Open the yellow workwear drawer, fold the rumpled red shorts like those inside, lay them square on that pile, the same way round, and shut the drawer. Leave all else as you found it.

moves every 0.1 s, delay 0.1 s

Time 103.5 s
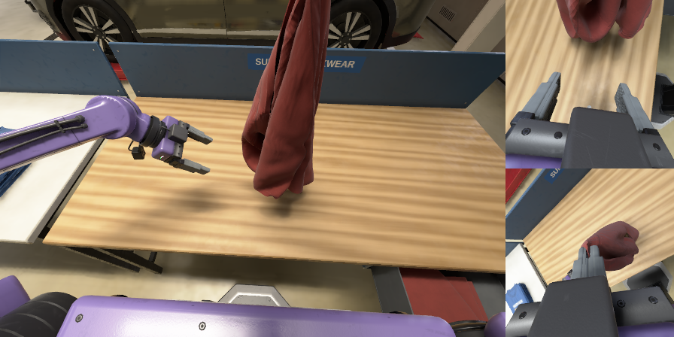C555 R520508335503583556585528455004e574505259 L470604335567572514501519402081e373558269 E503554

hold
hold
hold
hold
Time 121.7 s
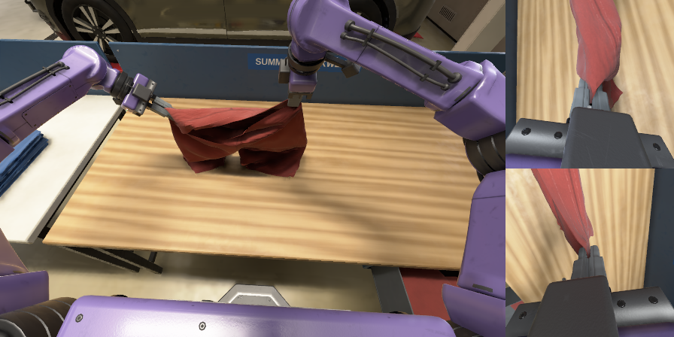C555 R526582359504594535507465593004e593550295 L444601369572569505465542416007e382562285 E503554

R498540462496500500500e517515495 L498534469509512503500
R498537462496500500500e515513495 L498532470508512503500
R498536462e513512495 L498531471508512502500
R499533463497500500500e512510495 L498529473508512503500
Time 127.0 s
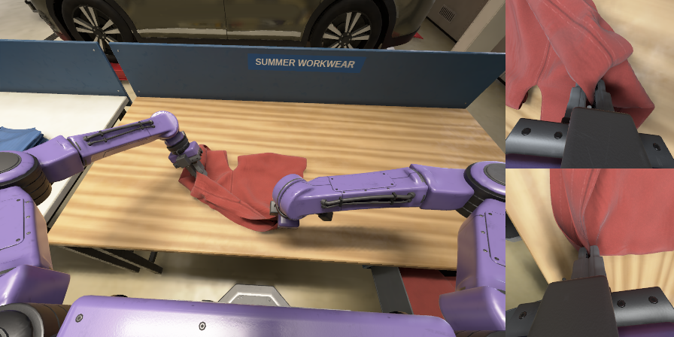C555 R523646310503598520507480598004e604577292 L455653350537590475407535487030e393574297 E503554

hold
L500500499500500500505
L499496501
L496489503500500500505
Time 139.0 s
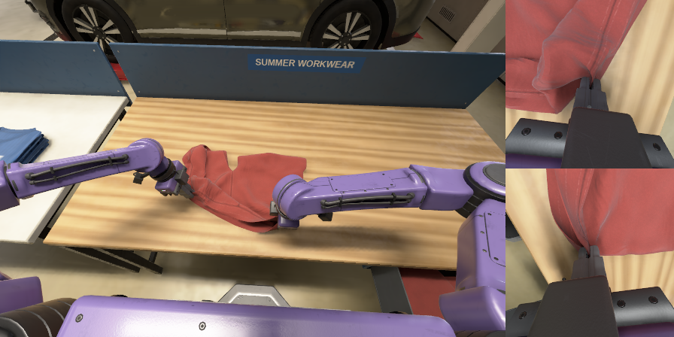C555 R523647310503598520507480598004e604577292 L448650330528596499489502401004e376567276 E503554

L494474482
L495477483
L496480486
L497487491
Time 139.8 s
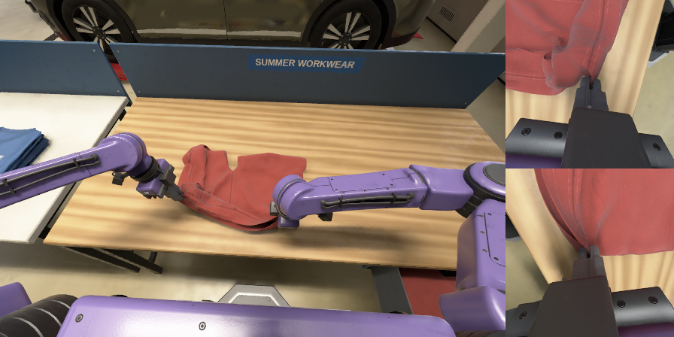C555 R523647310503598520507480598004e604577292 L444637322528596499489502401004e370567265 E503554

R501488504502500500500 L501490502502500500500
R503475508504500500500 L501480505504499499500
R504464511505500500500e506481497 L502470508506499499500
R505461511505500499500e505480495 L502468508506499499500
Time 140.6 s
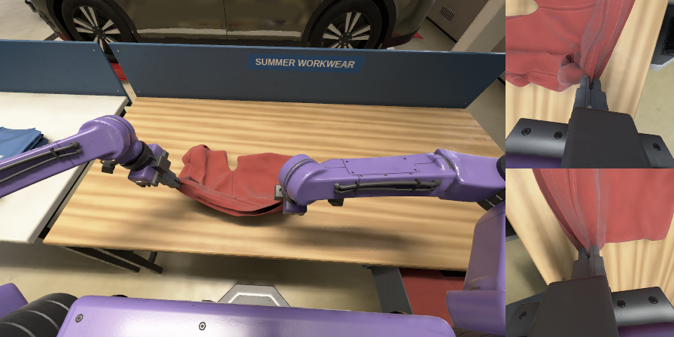C555 R526629315503596527507472596004e607567290 L445622326530595509491512401004e369565262 E503554

R509452516505500500500e507477490 L506459511506499499500
R510451517505500500500e507481490 L507458511506499499500
R511450517505500499500e507482490 L509457512506499499500
R513450517504500499500 L511457513506499498500
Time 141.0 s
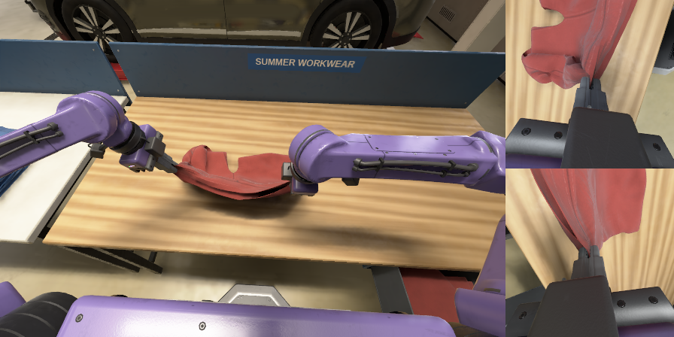C555 R528612321503594534507466594004e609559286 L447608329531594517493520402004e370562262 E503554

R515450517505500499500 L513456514507499498500
R517450517505500499500 L515455514507499499500
R519451518505500500500e508487487 L518455514507498499500
R522451518505500500500e508490487 L521455514507498499500
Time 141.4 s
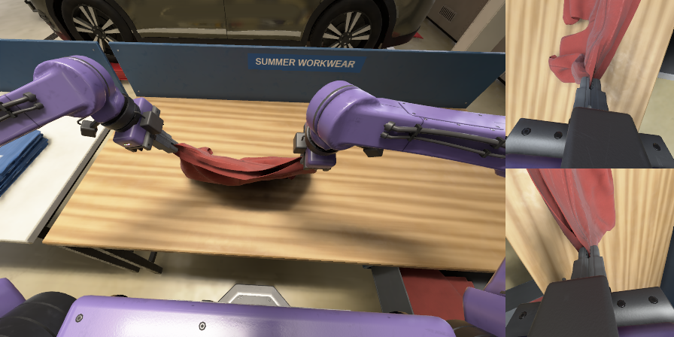C555 R533594327504592539506461592004e612552282 L452592334532592524495528404004e372556265 E503554

R524453519505500500500e508493488 L524456515507499499500
R526454519506500499500 L525457516507499499500
R527456519506500499500 L528458516507499498500e519477518
R529458519506501499500 L529460517507498498500
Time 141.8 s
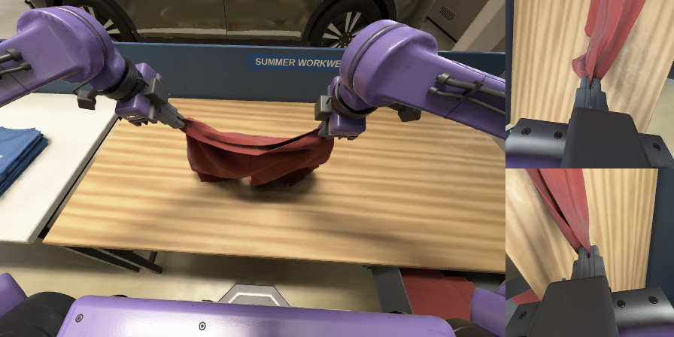C555 R541577333503590544506456590004e614549277 L459577339532589532497535406004e378547271 E503554

R531461518505501499500 L531462517507499498500
R533464518505500499500 L533465517507498499500
R535467518505500500500e507502491 L534467517507499499500
R535469519506500500500e507505493 L536469517507498499500
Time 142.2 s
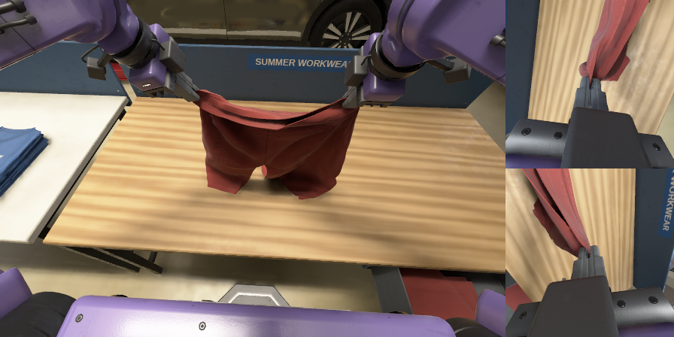C555 R551565339505587549506451587004e617547273 L469565345533586539499542409004e386538277 E503554

R536473519506500500500e507507494 L536472517507499498500
R536476518506500499500 L537476518507499498500
R537479518505500499500 L536479518507499498500
R537481517505501499500 L536481517507498499500
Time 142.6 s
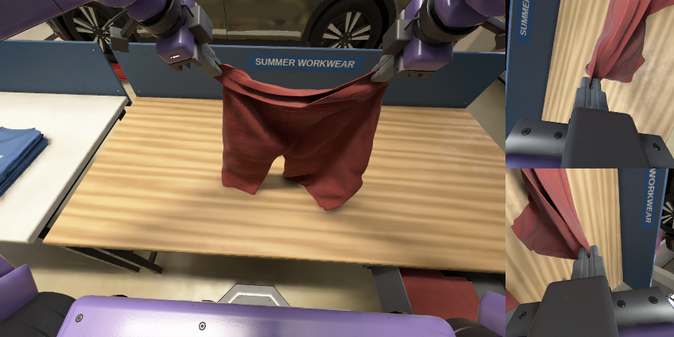C555 R565553347504584555506445583004e619549271 L483553352534582547501549413004e396530282 E503554

R536483517505501499500 L536483516507498499500e530489513
R536485516506500499500 L535485516507498499500
R534487516506500500500 L534488516507499498500
R534489515506500500500 L533489516507499498500
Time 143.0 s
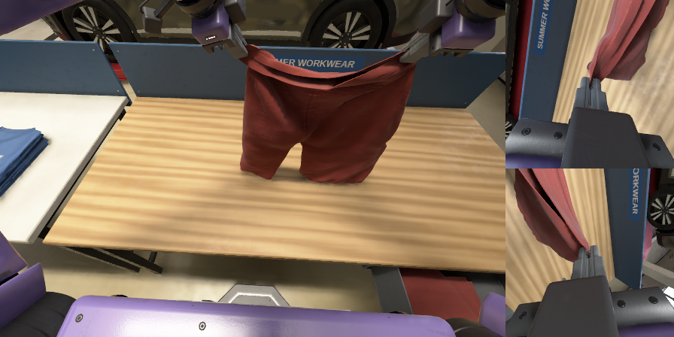C555 R578547353505580559506440580004e621550268 L496547358533578554503556417004e408526287 E503554

R532490514506500500500e505509496 L532490515507499498500
R531490513506500499500e504509498 L530491514507499498500
R529491513505500499500 L528492513507498498500
R526492512505500499500 L525493512507498499500
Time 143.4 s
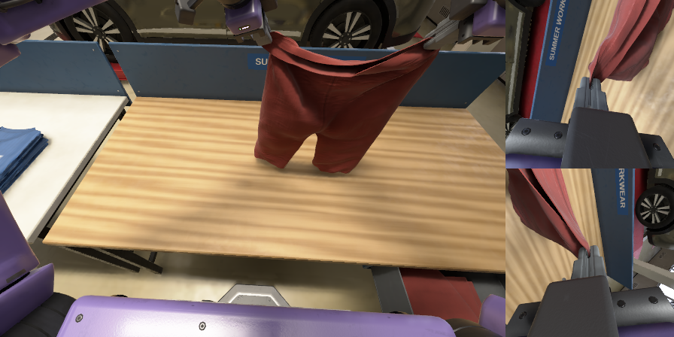C555 R590543358505576564506435576004e623553267 L508543363534573560506562422004e418523290 E503554

R517494508 L517495508505499499500
R508497503
hold
hold
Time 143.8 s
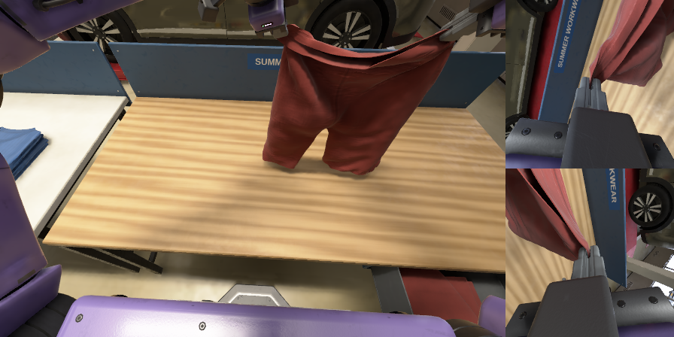C555 R596542361505574567505432574004e623554266 L515542366534569564507566426004e424522291 E503554

hold
hold
hold
R501499499501500500500
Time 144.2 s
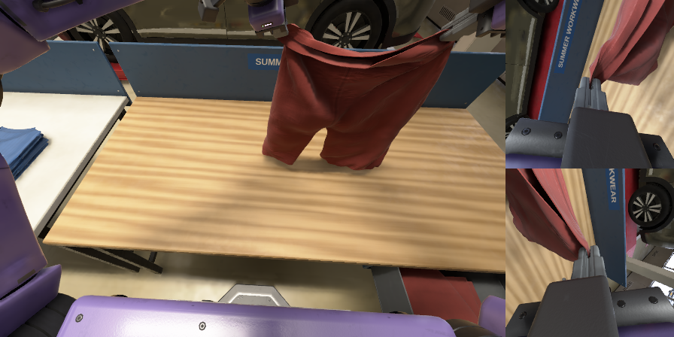C555 R597542361506574568505432573004e624554266 L515542366534568565507567426004e424522291 E503554

R500499499
hold
hold
hold
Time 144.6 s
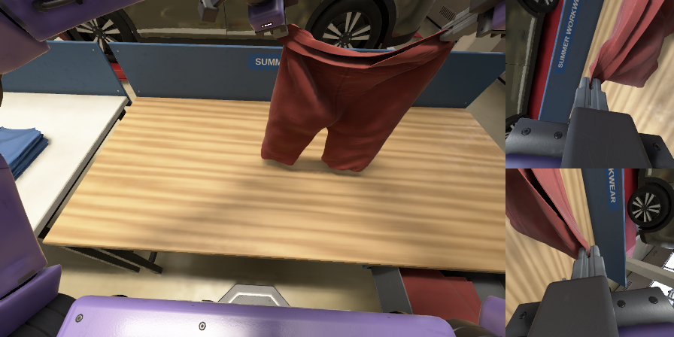C555 R597541361505573568505432573004e624554266 L515542366534568565507567426004e424522291 E503554

hold
hold
hold
hold
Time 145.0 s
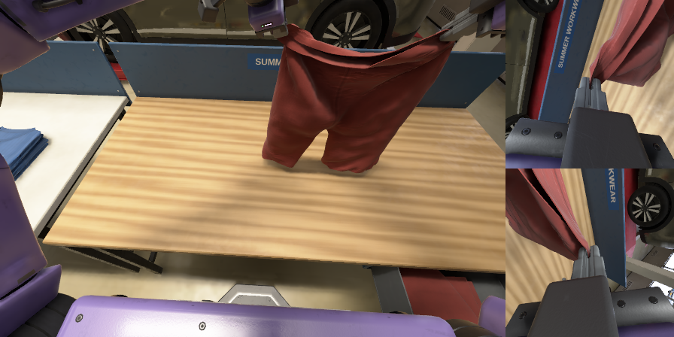C555 R597542361505573568505432573004e624554266 L515542366534568565507567426004e424522291 E503554

hold
hold
hold
hold
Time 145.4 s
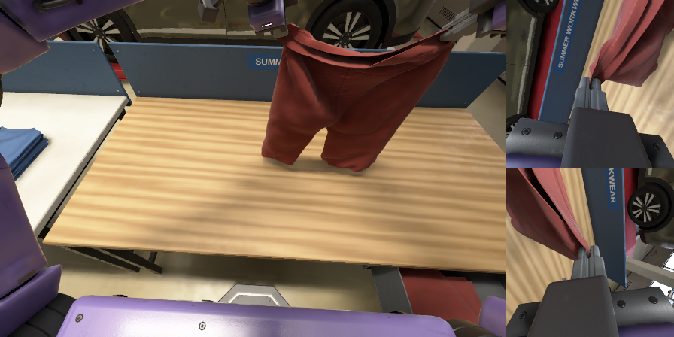C555 R597542361505573568505432573004e624554266 L515542366534568565507567426004e424522291 E503554

hold
hold
hold
hold
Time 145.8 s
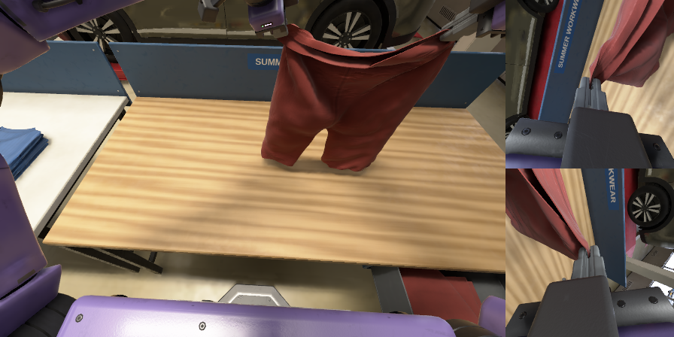C555 R597542361505573568505432573004e624554266 L515542366534568565507567426004e424522291 E503554

hold
hold
hold
hold
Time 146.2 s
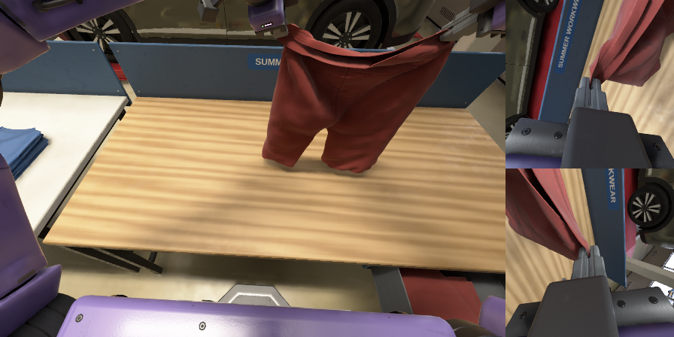C555 R597542361505573568505432573004e624554266 L515542366534568565507567426004e424522291 E503554

hold
hold
hold
hold
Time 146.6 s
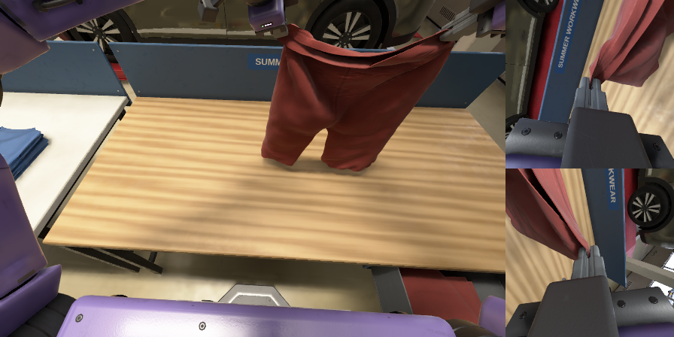C555 R597542361505573568505432573004e624554266 L515542366534568565507567426004e424522291 E503554

hold
hold
hold
hold
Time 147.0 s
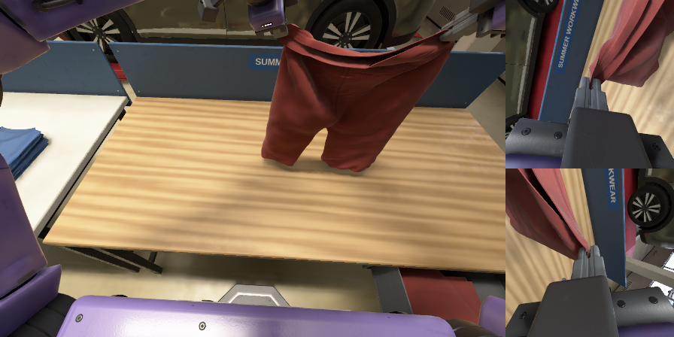C555 R597542361505573568505432573004e624554266 L515542366534568565507567426004e424522291 E503554

hold
hold
hold
hold
hold
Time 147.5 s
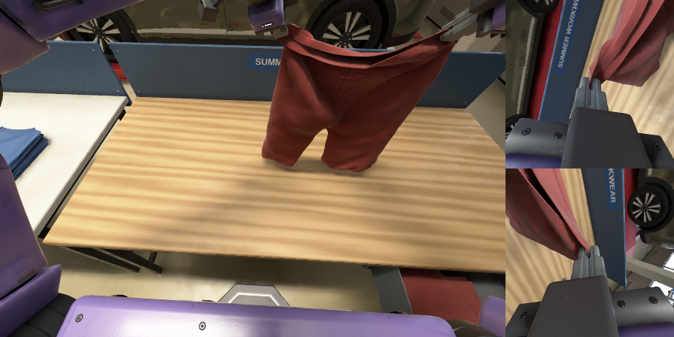C555 R597542361505573568505432573004e624554266 L515542366534568565507567426004e424522291 E503554

hold
hold
R501498509503500500500 L499498509503499500500e501504504
R502497518505500500500 L499496518506499500500
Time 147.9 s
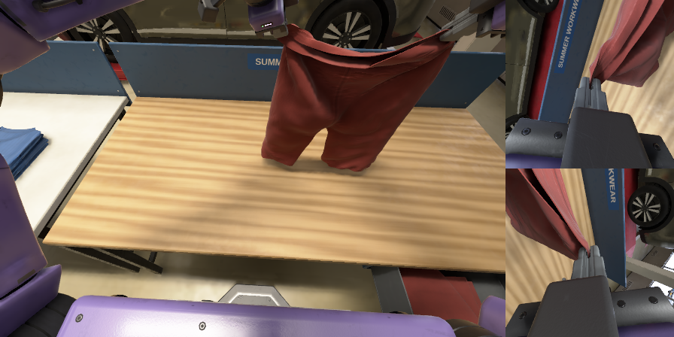C555 R597542361505573568505432573004e624554266 L515542366534568565507567426004e424522291 E503554

R503496526508500499500 L499496526508499499500
R504496529509500499500 L499496529508499499500
R504495530510501499500 L499496531509498499500
R504495531510501500500 L499495531510498499500
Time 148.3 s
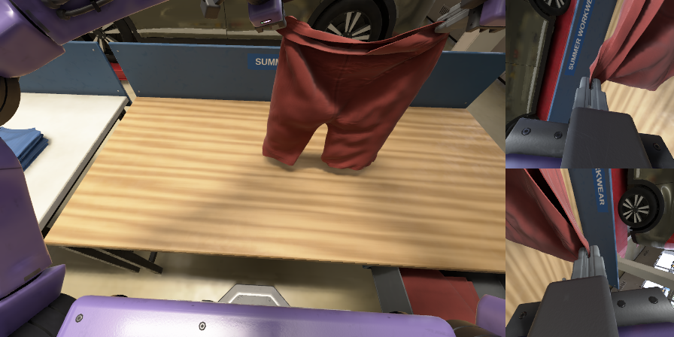C555 R598541370506567574505426567004e622555268 L515541375533562571509573432004e426524293 E503554

R504495533511500499500e493507513 L499495533511498499500e508509509
R505496536511500499500 L499496536511498498500
R504498539512500499500 L500498540511498498500
R503499543513500499500 L501499543512498498500
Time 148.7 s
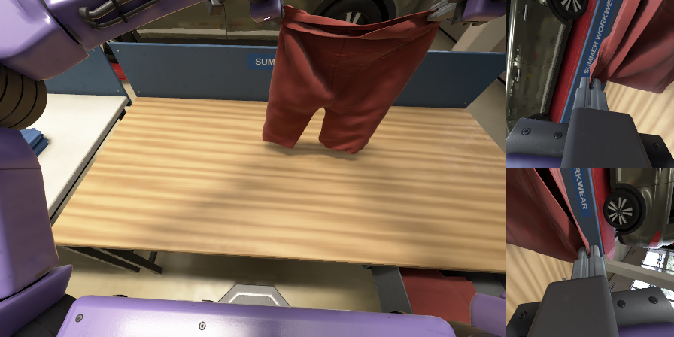C555 R600539383506558581504418558004e620556273 L515539388533553579511580442004e429527296 E503554

R503500545514500499500 L502500545513498499500
R503502546515500499500e488510518 L502501546515498499500e520517513
R503505546515501499500 L502504546515498498500
R502509544514501499500 L502509544514498498500
